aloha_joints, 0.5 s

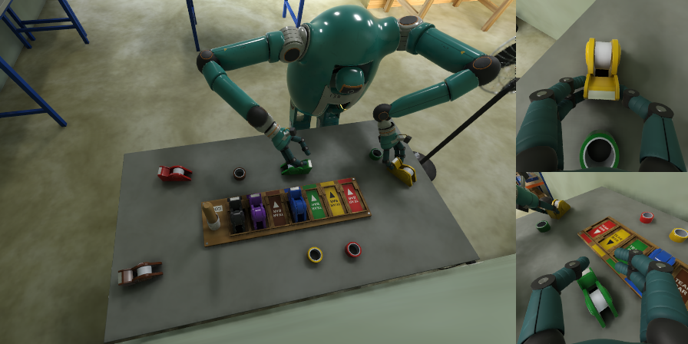R joints 1 86 -2 123 115 -29 49, 425 -263 141, 52 69 -50, 79 -61 0, 36, tips 0 -27 145, 12 26 146, -12 27 147. L joints 107 40 -114 123 -129 86 56, 454 156 39, 58 34 -74, 51 -86 0, 38, tips 0 28 145, 12 -28 146, -12 -28 146. Torso joints 473. Base. Camera 872 -544 879, -49 12 -87, 18 98 3
[1.866, 0.699, -1.984, 2.138, -2.256, 1.506, 0.977, 0.30, 0.000, 0.028, 0.145, 0.012, -0.028, 0.146, -0.012, -0.028, 0.146, 0.019, 1.505, -0.028, 2.154, 2.014, -0.502, 0.861, 0.29, 0.000, -0.027, 0.145, 0.012, 0.026, 0.146, -0.012, 0.027, 0.147, 0.473, 0.000, 0.000, 0.000]

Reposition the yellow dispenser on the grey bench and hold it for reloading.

[1.918, 0.718, -1.954, 2.177, -2.236, 1.477, 0.897, 0.19, 0.000, 0.003, 0.136, 0.012, -0.008, 0.140, -0.012, -0.009, 0.140, 0.474, 1.523, -0.412, 2.210, 1.625, -0.605, 1.247, 0.43, 0.000, -0.036, 0.145, 0.012, 0.035, 0.146, -0.012, 0.035, 0.147, 0.474, 0.000, 0.000, 0.000]
